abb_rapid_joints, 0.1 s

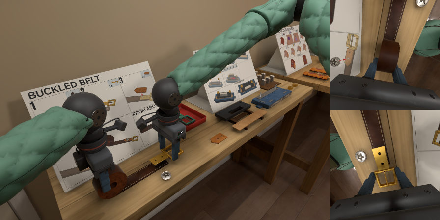R joints -39 124 31 131 102 -63 -11, 574 -319 35, 0 0 -100, 93 -36 0, 56. L joints 89 20 -85 108 90 -95 -23, 654 -108 59, 0 1 -100, -93 36 0, 38. Torso joints 485. Camera 325 102 470, 45 -74 -50, -86 -51 -2
T_ROB_R: MoveAbsJ [-38.7,124.3,30.7,131.0,102.1,-63.4,-10.7], vmax, fine, tool0;
T_ROB_R: g_MoveTo 55.6;
T_ROB_L: MoveAbsJ [89.2,19.7,-84.8,107.9,90.2,-95.1,-22.8], vmax, fine, tool0;
T_ROB_L: g_MoveTo 37.7;
Set_torso [484.8];

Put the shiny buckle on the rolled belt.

T_ROB_R: MoveAbsJ [-39.0,124.3,30.5,130.9,101.7,-63.1,-10.7], vmax, fine, tool0;
T_ROB_R: g_MoveTo 45.5;
T_ROB_L: MoveAbsJ [89.2,19.7,-84.7,107.9,90.2,-95.0,-22.9], vmax, fine, tool0;
T_ROB_L: g_MoveTo 0.0;
